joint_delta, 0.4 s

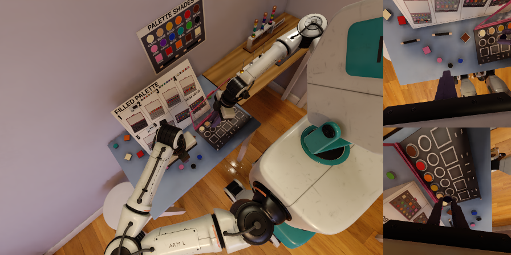R joints 102 19 -109 108 -93 53 27, 427 48 76, 16 34 -93, -90 44 0, 25. L joints 100 68 -87 129 101 -97 61, 341 271 152, 0 0 -100, 0 -100 0, 0. Torso joints 280. Base. Camera 115 289 857, 41 -16 -90, -60 -79 -13

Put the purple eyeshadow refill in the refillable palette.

R468477484479468480499495 B500500500
